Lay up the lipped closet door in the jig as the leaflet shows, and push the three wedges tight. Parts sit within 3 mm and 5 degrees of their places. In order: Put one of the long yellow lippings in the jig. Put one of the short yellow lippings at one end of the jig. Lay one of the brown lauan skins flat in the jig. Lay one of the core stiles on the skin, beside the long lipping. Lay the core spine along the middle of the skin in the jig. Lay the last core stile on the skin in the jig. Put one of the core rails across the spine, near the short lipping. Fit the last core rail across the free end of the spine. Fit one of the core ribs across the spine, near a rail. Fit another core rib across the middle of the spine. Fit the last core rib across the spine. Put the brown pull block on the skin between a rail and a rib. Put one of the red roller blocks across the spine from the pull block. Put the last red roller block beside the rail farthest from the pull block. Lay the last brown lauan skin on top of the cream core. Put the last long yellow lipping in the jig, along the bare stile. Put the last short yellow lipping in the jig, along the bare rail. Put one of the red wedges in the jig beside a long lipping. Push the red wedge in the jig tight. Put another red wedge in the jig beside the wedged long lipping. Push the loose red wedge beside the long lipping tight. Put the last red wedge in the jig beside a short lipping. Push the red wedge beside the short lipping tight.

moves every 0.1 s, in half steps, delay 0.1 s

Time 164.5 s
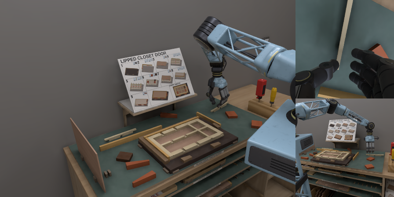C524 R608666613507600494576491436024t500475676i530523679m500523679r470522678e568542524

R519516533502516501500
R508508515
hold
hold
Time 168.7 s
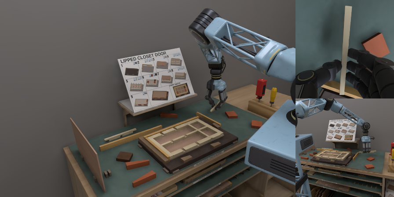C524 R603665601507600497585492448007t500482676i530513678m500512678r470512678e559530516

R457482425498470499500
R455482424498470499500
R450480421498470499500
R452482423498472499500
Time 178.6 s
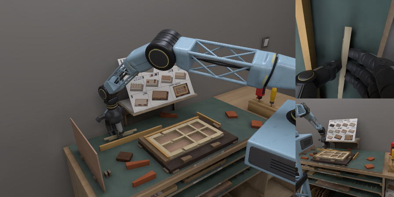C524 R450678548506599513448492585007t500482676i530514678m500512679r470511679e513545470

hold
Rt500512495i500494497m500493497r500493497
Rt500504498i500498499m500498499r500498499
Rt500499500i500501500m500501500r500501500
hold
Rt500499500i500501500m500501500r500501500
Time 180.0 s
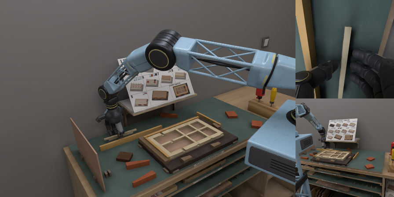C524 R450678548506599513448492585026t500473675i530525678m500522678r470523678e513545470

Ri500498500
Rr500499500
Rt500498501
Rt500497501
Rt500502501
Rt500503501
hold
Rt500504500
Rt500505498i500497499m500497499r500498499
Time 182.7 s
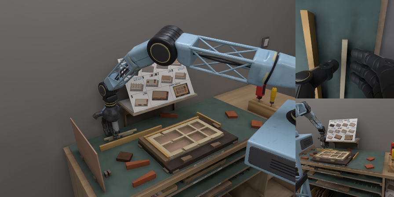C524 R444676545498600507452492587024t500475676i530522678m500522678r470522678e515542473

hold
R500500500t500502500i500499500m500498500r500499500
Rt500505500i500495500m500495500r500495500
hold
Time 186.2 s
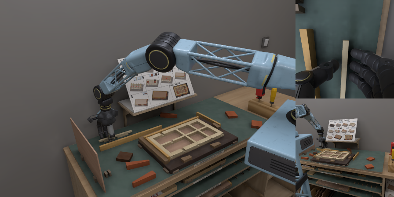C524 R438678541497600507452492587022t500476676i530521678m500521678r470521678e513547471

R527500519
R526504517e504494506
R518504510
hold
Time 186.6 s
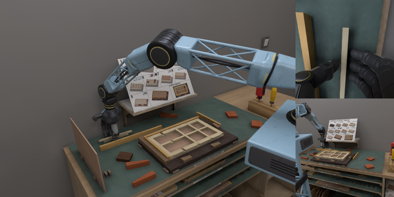C524 R443678544497600507452492587022t500476676i530521678m500521678r470521678e515544473

hold
Rt500501500i500498500m500498500r500498500
Rt500504500i500495500m500495500r500495500
Rm500495500
Rt500504500i500495500m500495500r500495500
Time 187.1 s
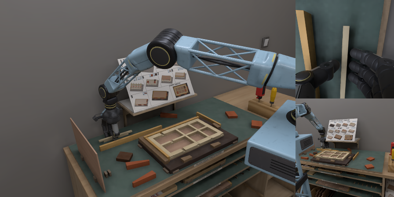C524 R444678544497600507452492587018t500477676i530519678m500519678r470519678e515544473

Rt500504500i500495500m500495500r500495500
Rt500504500i500495500m500495500r500495500
Rt500504500i500495500m500494500r500495500
Rt500499500i500495500m500494500r500495500
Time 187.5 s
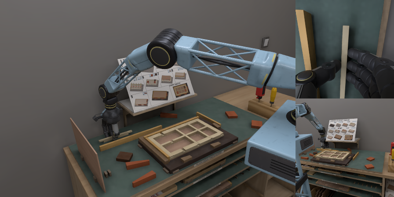C524 R444678544497600507452492587010t500481676i530514678m500514679r470514678e515544473

Rt500503499i500499499m500498499r500499499
Rt500509497i500497498m500497498r500497498
Rt500515494i500495497m500495497r500495497
Rt500515494m500494497
Rt500515494i500493497m500492497r500493497
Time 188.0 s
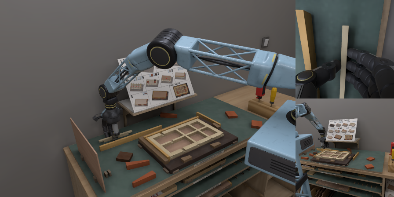C524 R444678544497600507452492587008t500481676i530512678m500512678r470512678e515544473

hold
Rt500514495
hold
hold
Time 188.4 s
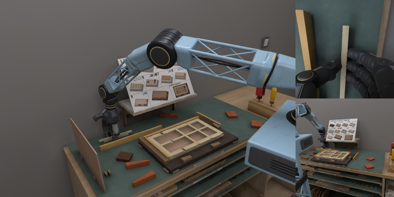C524 R444678544497600507452492587007t500482675i530512678m500512678r470512678e515544473

R502472492500496500500
R508446484500490500500
R513434466500482500500
R523444451500472500500
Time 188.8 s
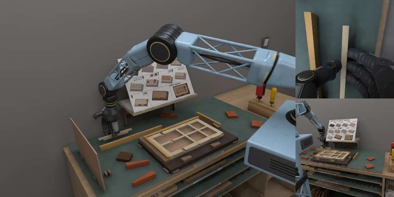C524 R444673543496600507449492586007t500482676i530512678m500512678r470512678e515538471

R533452439500462500500
R546458435499456497500
R557468443499458497500
R561480457499462497500
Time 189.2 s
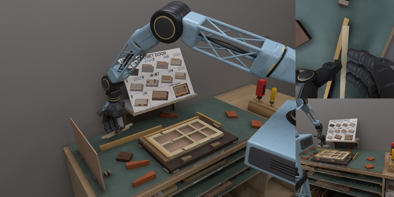C524 R450663532495600506432492572007t500482676i530512678m500512678r470512678e520518467

R571486464499460497500
R581488465498458499500
R585490471498458499500
R583492479499460497500
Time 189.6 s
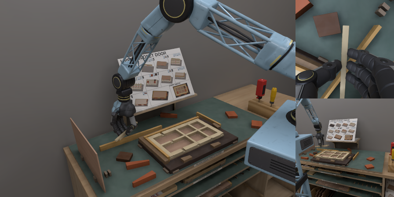C524 R464659523494600504413492548007t500482676i530512678m500512678r470512678e529503468

R579492484499460497500
R581494484498460499500
R587492484498460499500
R591494486499458497500
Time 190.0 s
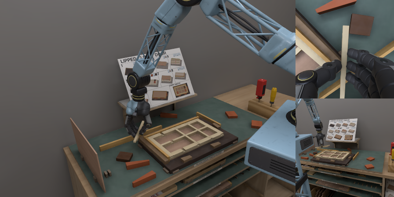C524 R484657517493600502401493515007t500482676i530512678m500512678r470512678e540493474

R586494488499460497500
R579498490498462499500
R587504493498460499500
R594514495499456497500
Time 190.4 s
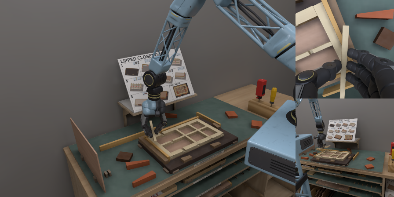C524 R502655514493600499401493485007t500482676i530512678m500512678r470512678e553486480

R588520495499458497500
R573526496500464500500
R557534500500472500500
R542538499498480499500
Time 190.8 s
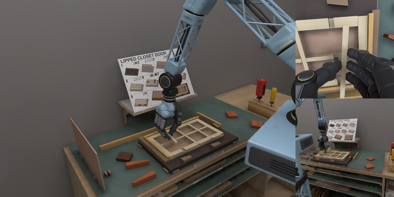C524 R520659513494600497410494456007t500482676i530512678m500512678r470512678e563484489

R523526499499488497500
hold
R498500499500500500500
hold
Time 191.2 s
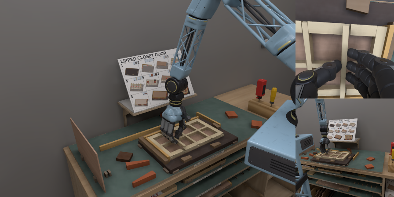C524 R526665512495600496416494447007t500482676i530512678m500512678r470512678e565488493

hold
hold
R498502493
R497506489
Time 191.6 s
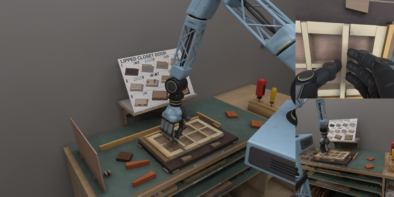C524 R526665512495600496415494447007t500482676i530512678m500512678r470512678e565488493

R496510492
R496510499502500501500
hold
hold
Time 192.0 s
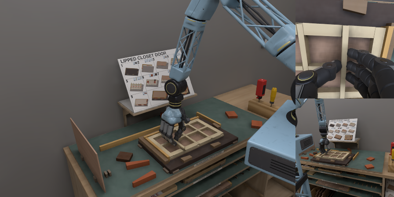C524 R525667511495600496415494447007t500482676i530512678m500512678r470512678e563489493

R502500501
hold
hold
hold
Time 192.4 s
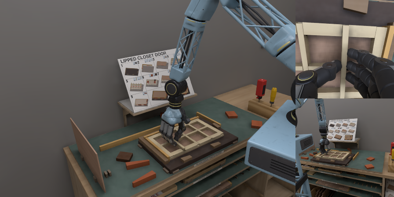C524 R525667511495600497415494447007t500482676i530512678m500512678r470512678e563489493

hold
R498500499
hold
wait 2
Rt500507497i500497499m500496498r500497499
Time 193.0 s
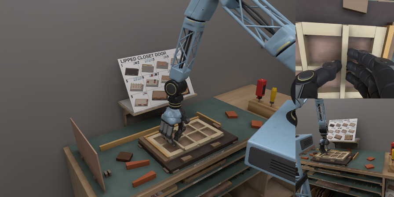C524 R525667511495600497415494447007t500482676i530512678m500512678r470512678e563489493

Rt500501500i500499500m500499500r500499500
Rt500499500i500501500m500501500r500501500
Rt500499500
Ri500501500m500501500r500501500
Rt500499500i500501500m500501500r500501500
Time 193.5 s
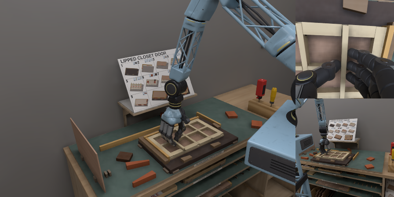C524 R525667511495600497415494447010t500480676i530514678m500514678r470514678e563489493

Rt500497500i500504500m500504500r500504500
Rt500496500
hold
Rt500499500i500503500m500503500r500503500
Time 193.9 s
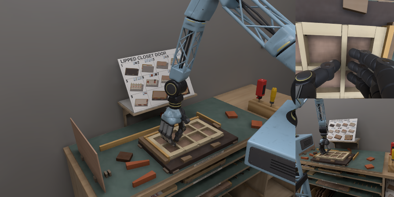C524 R525667511495600497415494447015t500478676i530516678m500516678r470517678e563489493

Rt500501500
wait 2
R490482499500512500500t500498500i500504500m500504500r500504500
R478466495500526500500t500494500i500507500m500507500r500507500
R469466492500536500500t500490500i500510500m500510500r500510500
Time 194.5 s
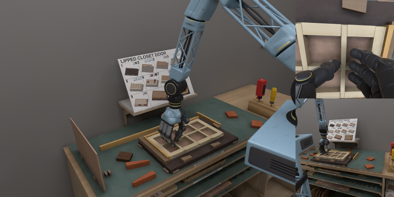C524 R524666511495600497414494450019t500478676i530520678m500520679r470520678e563488492

R463474492500544500500t500488500i500511500m500511500r500511500
R456480492501552498500t500488500i500512500m500512500r500512500e454488447
R451482488501558498500t500488500i500512500m500512500r500512500e446492440
R450486486501554498500t500487500i500512500m500512500r500512500e450498446
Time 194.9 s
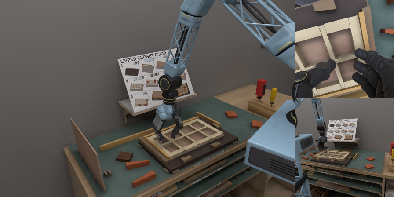C524 R518660510494600498403494475038t500468676i530530678m500530679r470530678e557484483

R453492489500550500500t500489500i500510500m500510500r500510500e455502450
R451494488500552500500i500507500r500507500e450506446
R446496486501556498500e447510443
R448498485501554498500e449514445
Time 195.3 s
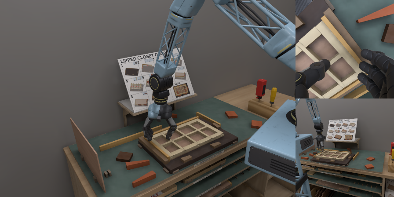C524 R508658508495600501401495516064t500455676i530543678m500543679r470543678e547484472

R454500487501548498500
R451502488500552500500
R446506486500556500500
R448510485501552498500
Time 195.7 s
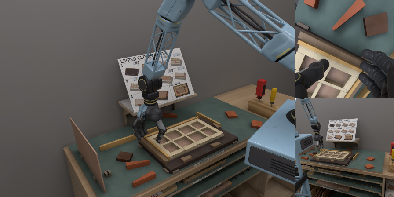C524 R497657505497600503415496553069t500453676i530545678m500545679r470545678e536488460

R454512487501548498500
R453512489500552500500
R449516488500556500500
R449516488500554500500
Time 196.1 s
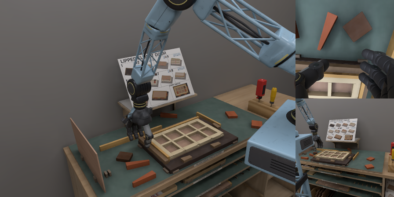C524 R485660502499600503447497585069t500453676i530545678m500545679r470545678e526494450

R454516487498550499500
R455516489498552499500
R451518490500556500500e462546454
R452518486500554500500e466546455
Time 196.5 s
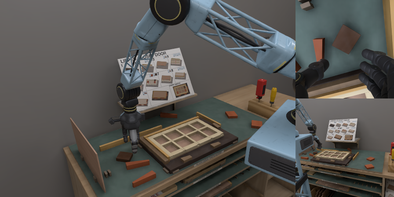C524 R476663500501600503480497598069t500453676i530545678m500545679r470545678e518503441

R458516488499546502500e471542465
R466518493499538502500e476538475
R473522493500532500500e482534486
R485516495500518500500e490520492
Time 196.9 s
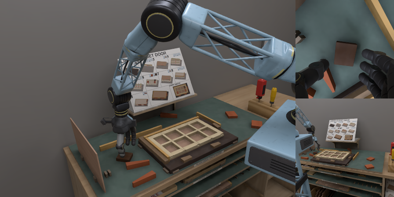C524 R466666498501600502518498598069t500453676i530545678m500545679r470545678e511513433

hold
hold
R502500501
hold
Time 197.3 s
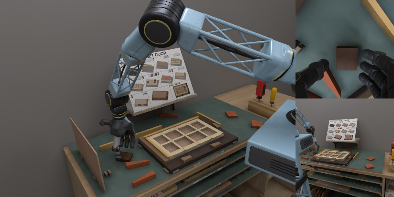C524 R463669497502600502529498596069t500453676i530545678m500545679r470545678e510516432

hold
R506518506502498501500
R509536511504496501500
R506544508
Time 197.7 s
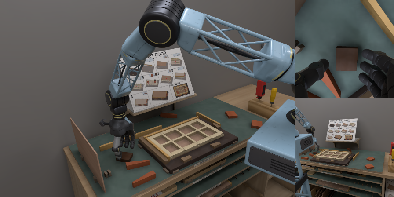C524 R464670498501600503528497596069t500453676i530545678m500545679r470545678e509516433

R503536503
R502522501
hold
Rt500502500i500498500m500498500r500498500
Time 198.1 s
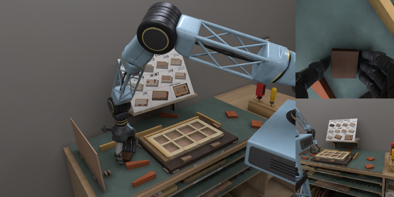C524 R465678499501600503527496596069t500453676i530545678m500545679r470545678e508521435

Rt500505500i500495500m500494500r500495500
hold
Rt500505500i500495500m500494500r500495500
Rt500505500i500495500m500494500r500495500
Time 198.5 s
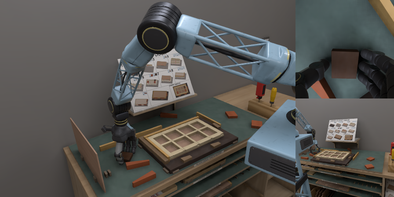C524 R465678499501600503527497596064t500454676i530542678m500541679r470542678e508521435

Rt500505500i500495500m500494500r500495500
Rt500506500i500495500m500494500r500495500
Ri500495500m500494500r500495500
Rt500501500i500494500m500499500r500495500
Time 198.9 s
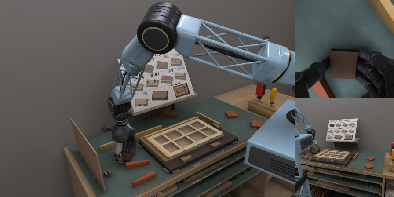C524 R464678499501600503527497596056t500457676i530536678m500535679r470536678e508521435

Rm500500499r500499500
Rt500507498i500498499m500496498r500498499
Rt500513497i500496499m500493498r500496499
Rt500518496i500494498m500491498r500493498
hold
Ri500493498m500491498r500493498
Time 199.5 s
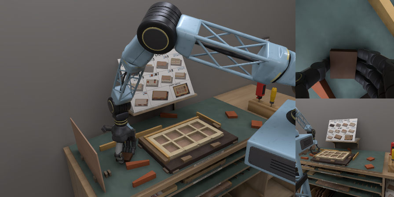C524 R465678499501600503527497596053t500458676i530534678m500534678r470534678e508521435

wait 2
R508474502500502500500
R516448508500504500500
R530432516500508500500
R546436526500512500500
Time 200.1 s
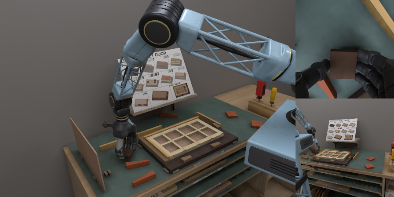C524 R466673500501600503528497596053t500458676i530534678m500534678r470534678e510516435

R559444532500516500500
R565452534500518500500
R568462537501518498500e522464511
R571470540499516497500e520472515
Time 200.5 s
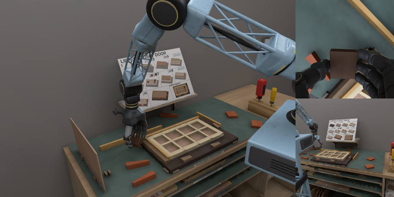C524 R478660505500600504539497592053t500458676i530534678m500534678r470534678e516504437

R573480541498516499500
R574486543500516500500
R574494543501516498500
R571498540501514498500
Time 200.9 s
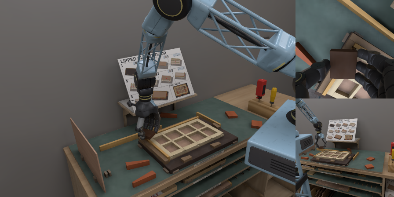C524 R495655515501600503551497586053t500458676i530534678m500534678r470534678e521498442

R575502541500514500500
R580502545500516500500
R579502543500516500500
R571502540500514500500e517496537
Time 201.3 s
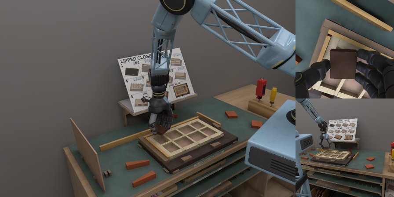C524 R512656524502600503561497580053t500458676i530534678m500534678r470534678e526496451

R575502541500514500500
R581502548501516498500
R581502548501516498500
R577504542500516500500
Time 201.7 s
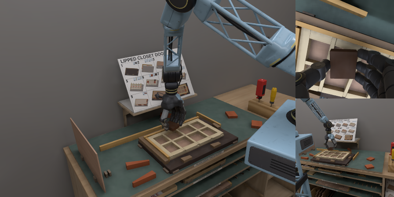C524 R528656533502600503569496572053t500458676i530534678m500534678r470534678e531495460

R575504541500516500500
R580504545500516500500
R584508546502516501500
R582510546502516501500e529510552
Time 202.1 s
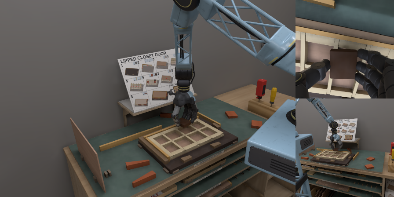C524 R545657543502600503577497563053t500458676i530534678m500534678r470534678e537494471

R576512544500516500500e526514549
R569514541500514500500e525516546
R556522533500512500500
R541528522502508501500
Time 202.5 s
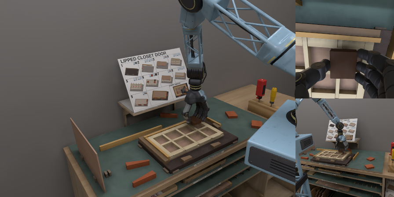C524 R561660551502600503584497554053t500458676i530534678m500534678r470534678e543497482

R520520511
R507506504
hold
hold
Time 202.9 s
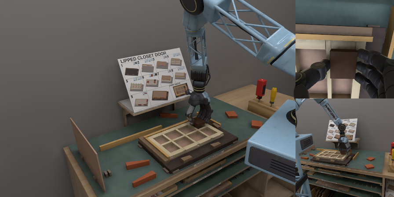C524 R565664554502600503585497552053t500458676i530534678m500534678r470534678e546500488

hold
R502502494497500497500
R504504489495500496500
R501510492
R501512496498500499500
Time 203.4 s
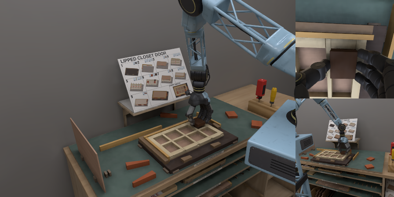C524 R565664552503600501585496552053t500458676i530534678m500534678r470534678e545501487

hold
hold
hold
hold
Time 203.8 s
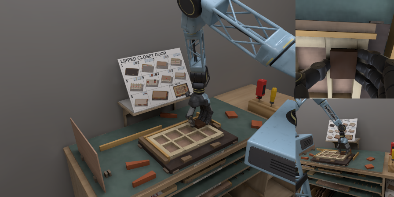C524 R565666552504600501585496553053t500458676i530534678m500534678r470534678e544502488

hold
Rt500508499i500496499m500495499r500496499
R500500500t500499500i500499500m500499500r500499500
Ri500501500m500501500r500501500
hold
Rt500500499i500502500m500502500r500502500
Rt500499500
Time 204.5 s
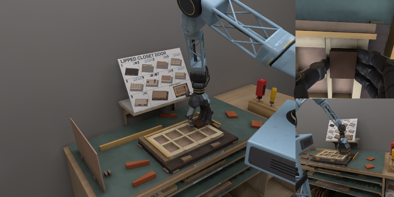C524 R565666552504600501585496553056t500456676i530535678m500535678r470535678e544502488

Rt500497500i500504500m500504500r500504500
Rt500496500
Rt500498500i500506500m500506500r500505500
Rt500501500r500504500
